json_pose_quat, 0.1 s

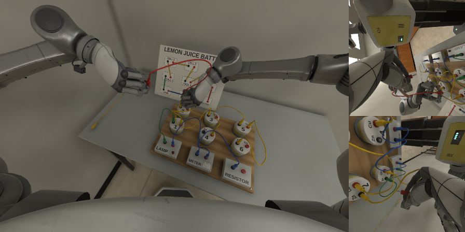R 519 -14 209, 29 76 -58, -95 18 -25, 0, tips 18 39 122, 20 61 123, 7 48 68, -11 47 60. L 426 96 362, 35 -75 -56, 91 42 2, 0, tips 18 -41 123, 19 -61 123, 7 -49 68, -11 -47 60. Base. Camera 129 4 616, 59 2 -81, 4 -100 0
{"right": {"position": [0.519, -0.014, 0.209], "rotation": [0.415, -0.608, 0.646, 0.200], "gripper": 0.000, "thumb": [0.018, 0.039, 0.122], "index": [0.020, 0.061, 0.123], "middle": [0.007, 0.048, 0.068], "ring": [-0.011, 0.047, 0.060]}, "left": {"position": [0.426, 0.096, 0.362], "rotation": [0.397, 0.481, 0.742, -0.245], "gripper": 0.000, "thumb": [0.018, -0.041, 0.123], "index": [0.019, -0.061, 0.123], "middle": [0.007, -0.049, 0.068], "ring": [-0.011, -0.047, 0.060]}, "base": [0.000, 0.000, 0.000]}

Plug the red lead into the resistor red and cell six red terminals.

{"right": {"position": [0.493, -0.062, 0.211], "rotation": [0.412, -0.594, 0.659, 0.209], "thumb": [0.019, 0.052, 0.117], "index": [0.022, 0.050, 0.118], "ring": [-0.011, 0.046, 0.060]}, "left": {"position": [0.409, 0.058, 0.358], "rotation": [0.385, 0.501, 0.732, -0.254], "thumb": [0.017, -0.053, 0.117], "index": [0.021, -0.050, 0.118]}}
